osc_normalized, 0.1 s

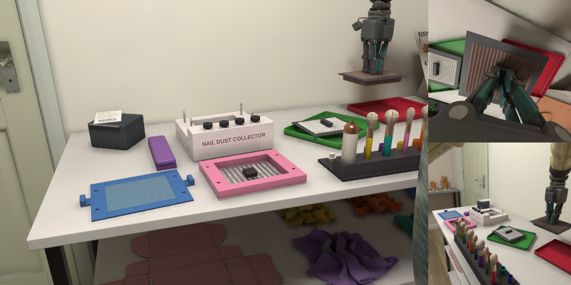R 701 -504 163, 0 0 -100, -21 -98 0, 12. Base. Camera -53 512 387, 81 -46 -37, -50 -86 -4

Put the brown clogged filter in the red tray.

[-0.036, -0.131, -0.033, -0.011, 0.004, 0.019, 0.84, 0.000, 0.000, 0.000]
